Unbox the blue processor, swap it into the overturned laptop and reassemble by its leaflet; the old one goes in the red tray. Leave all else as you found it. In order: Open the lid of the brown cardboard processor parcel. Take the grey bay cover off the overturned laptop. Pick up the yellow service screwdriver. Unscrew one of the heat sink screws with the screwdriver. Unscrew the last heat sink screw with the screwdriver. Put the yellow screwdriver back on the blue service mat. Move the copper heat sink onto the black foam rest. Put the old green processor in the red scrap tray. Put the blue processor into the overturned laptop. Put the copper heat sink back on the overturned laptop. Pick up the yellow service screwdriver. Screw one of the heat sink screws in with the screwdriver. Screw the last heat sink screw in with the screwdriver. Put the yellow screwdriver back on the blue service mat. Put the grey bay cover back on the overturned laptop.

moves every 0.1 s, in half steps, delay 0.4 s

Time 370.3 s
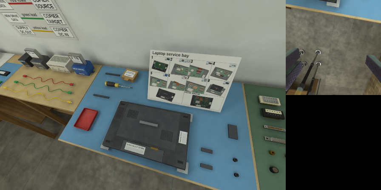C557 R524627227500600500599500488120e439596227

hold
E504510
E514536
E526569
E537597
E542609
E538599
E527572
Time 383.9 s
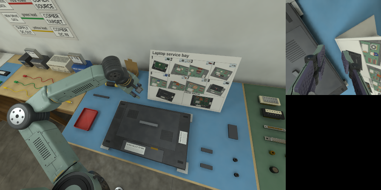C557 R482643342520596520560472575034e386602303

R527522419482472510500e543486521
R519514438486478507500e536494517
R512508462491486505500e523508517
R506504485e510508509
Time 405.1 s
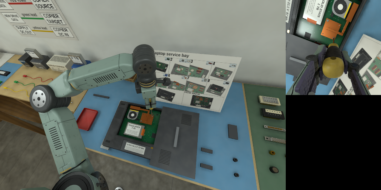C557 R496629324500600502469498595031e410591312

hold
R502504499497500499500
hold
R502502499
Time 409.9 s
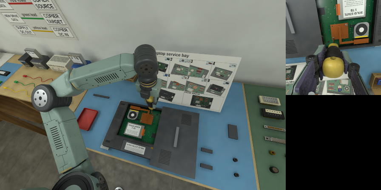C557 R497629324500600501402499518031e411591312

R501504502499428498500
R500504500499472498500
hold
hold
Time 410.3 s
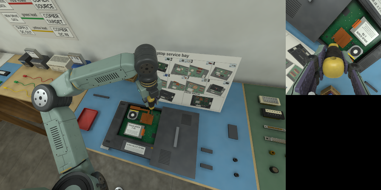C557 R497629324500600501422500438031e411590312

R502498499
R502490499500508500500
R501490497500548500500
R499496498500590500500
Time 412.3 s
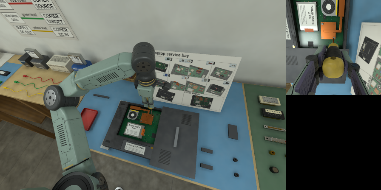C557 R496627324500600500546499589031e412600317

R501500502500616500500e501504502
R502500499500618500500e500500500
R502500499501618502500e501492496
R503500501501610502500e503500501
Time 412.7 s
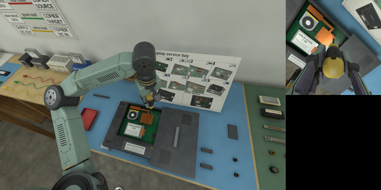C557 R496627325500600500597500524031e412599317

R503502501500568500500
R500508500500526500500
R499510498
R500508500500492500500
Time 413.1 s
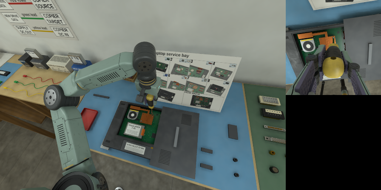C557 R497627325500600501582501442031e413599317

R500504500499452498500
R498504501499408498500
R498504501499388498500e486466477
R499504498500384500500
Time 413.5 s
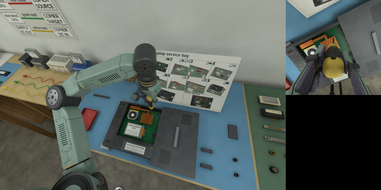C557 R497629325500600501576501435031e413600318

R499504498500384500500e494474483
R499504498499380498500e495488491
R499504498497380499500e496496495
R499504498497382499500e498504501
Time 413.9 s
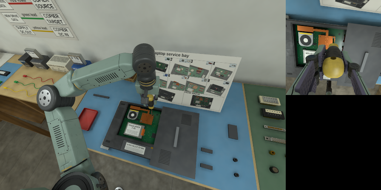C557 R496629325500600501600500503031e410593313

R499504498499382498500e499506503
R499504498497382499500e498500501
R501504497497382499500e498502501
R501504497499382498500e501504504
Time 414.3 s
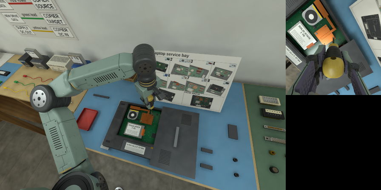C557 R496629325500600501562499578031e410591312

R501504497499382498500e500500500
R502504499497384499500e500500500
R502504499497382499500e501506504
R504504499499382498500e503512508
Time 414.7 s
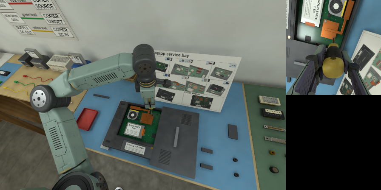C557 R496629324500600501479499598031e410591312

R502504499499382498500e500502500
R502504499499384498500e500500500
R502504499499382498500e500510506
R503504501499382498500e500500500
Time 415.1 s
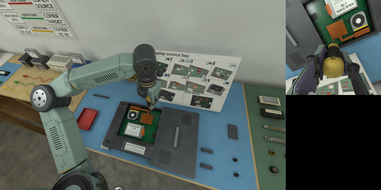C557 R497629324500600501412499548031e410591312

R503504501497382499500e500500500
R503504501499392498500e499504503
R501504502499432498500
hold
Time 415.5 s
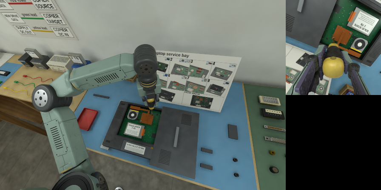C557 R497629324500600501407500464031e411591312

R500504500499494498500
hold
hold
R502498499
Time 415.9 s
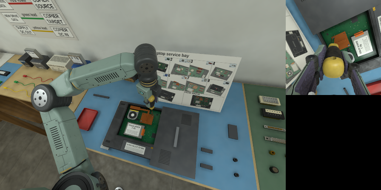C557 R497629325500600501436500423031e411590312

R502490499500506500500
R501490497500548500500
R499494498500592500500e510546528
R498500501498612501500
R498502501498616501500e508530518
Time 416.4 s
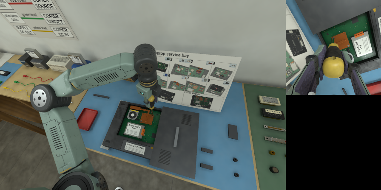C557 R497628324500600501437500423031e411590312

R499500498501614502500e503512508
R497498497503618501500e501504502
R498500501500616500500e497496497
R498500501500616500500e497496497
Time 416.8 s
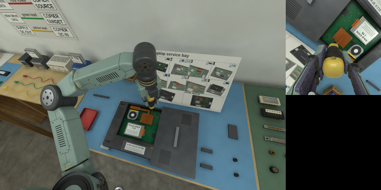C557 R497627324500600500402500478031e413599317

R498498501500614500500e498502501
R498500501500618500500e497496497
R499500503501618502500e501502502
R498500501501616502500e501504502
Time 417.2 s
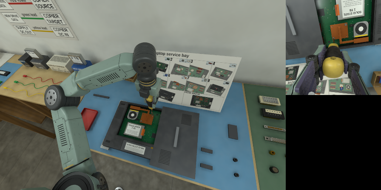C557 R496627324500600500420500560031e412599317

R500500500500614500500e499496498
R499500503500616500500e499496498
R501498502500616500500e500500500
R501500502500616500500e504500501
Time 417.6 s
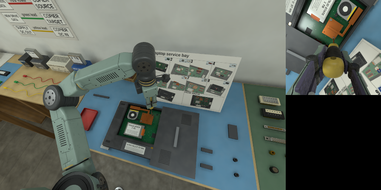C557 R496627324500600501494499600031e412599317

R503500501501616502500e505502502
R501500502501618502500e504498501
R503498501500616500500e499492496
R501498502500618500500e503502501
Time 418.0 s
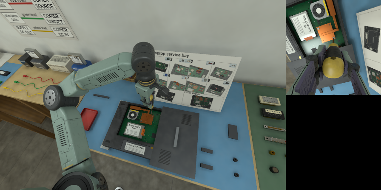C557 R496627325500600501571499570031e412599317

R502500499501616502500e503504503
R502502499501608502500e503500501
R502504499500570500500e496490495
R500506500500524500500e493488492
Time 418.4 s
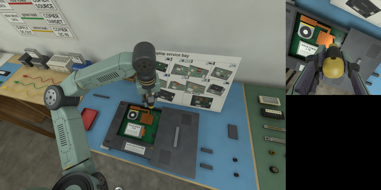C557 R496627325500600501600500490031e412599317

R498508501500504500500
R500508500500492500500
R500506500500452500500
R500504500499408498500
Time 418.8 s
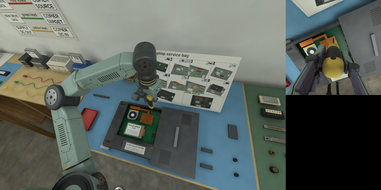C557 R497628325500600501575500434031e412598316

R498504501499386498500
R498504501499382498500e494482487
R499504498500382500500e497500499
R499504498498384501500e497500499
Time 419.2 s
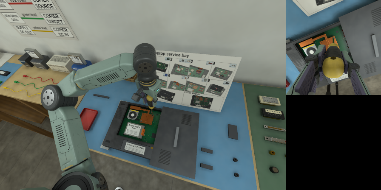C557 R497629325500600501588501452031e411594314

R499504498499382498500e498502501
R499504498499380498500e497508503
R499504498497382499500e498502501
R499504498497384499500e497500499
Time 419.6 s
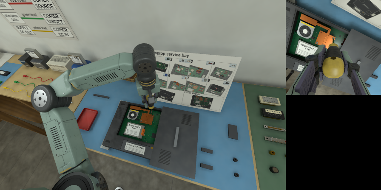C557 R496629325500600501594500535031e410591312

R501504496499380498500e499506503
R501504497499382498500e499504503
R501504497497380499500e500500500
R502504499497382499500e501504502
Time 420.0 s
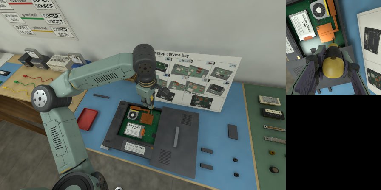C557 R496629325500600501534499594031e410591312

R502504499499382498500e499506503
R502504499499384498500e498500501
R502504499499382498500e499504503
R502504499499382498500e501506504
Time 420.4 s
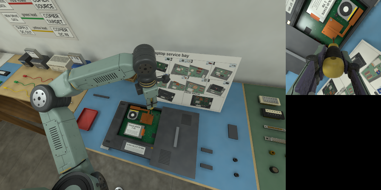C557 R496628324500600501449499586031e410591312

R503504501499382498500e500502500
R503504501499382498500e500502500
R503504501499382498500e498502501
R503504501499390498500e500510506
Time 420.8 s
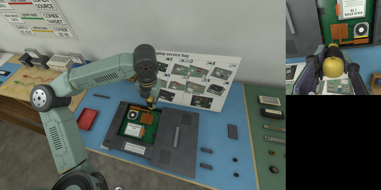C557 R497628324500600501402499518031e410591312

R501504502499430498500
R500504500499472498500
hold
hold
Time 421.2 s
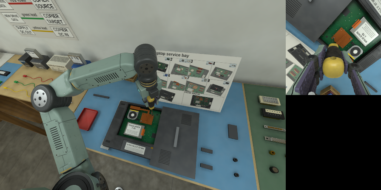C557 R497628324500600501422500437031e411591312

R503498501
R502490499497508499500
R499490498499548498500e507526519
R499494498499592498500e509548531
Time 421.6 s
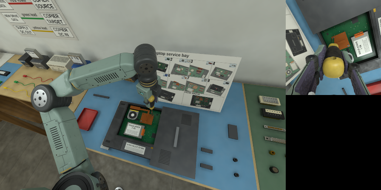C557 R497628324500600501437501422031e411591312

R500500500500614500500
R498500501501614502500e508522512
R497500499501616502500e499498498
R497498499501616502500e498502501
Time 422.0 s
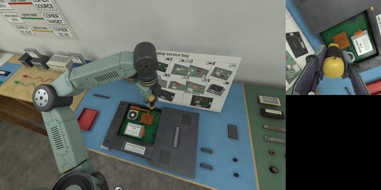C557 R497627324501600501420501440031e412596315

R498500501500614500500e498502501
R498500501500616500500e497496497
R498500501500614500500e497500499
R498498501502616499500e500500500
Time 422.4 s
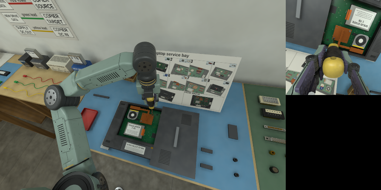C557 R497627324500600500402500521031e413599317

R499500503500616500500e497494497
R498500501501616502500e501504502
R500500500501614502500e501504502
R501500502500614500500e499496498
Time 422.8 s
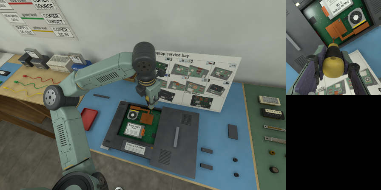C557 R496627324500600500452500588031e412599317

R501498502500614500500e500498500
R501498502500618500500e500500500
R501500502501616502500e503502501
R501500502501618502500e503504503
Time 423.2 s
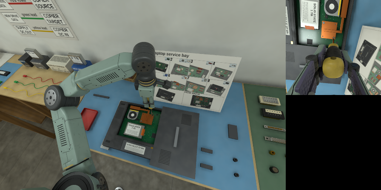C557 R496627324500600501535499593031e412599317

R503500501500618500500e502498499
R503500501500618500500e499492496
R502500499501616502500e503502501
R502500499501608502500e502496499
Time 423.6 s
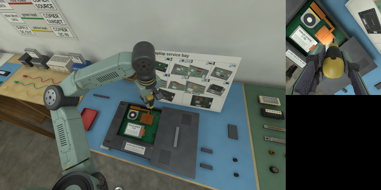C557 R496627325500600501594500533031e413599317

R502504499500568500500e496492495
R500506500500524500500
R498508501500504500500
R500508500500492500500
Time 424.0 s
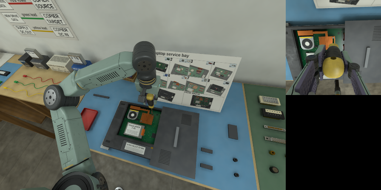C557 R497627325500600501586500450031e413599317

R500506500500452500500
R500504500499408498500e490476484
R498504501499386498500
R498504501499384498500e492474482
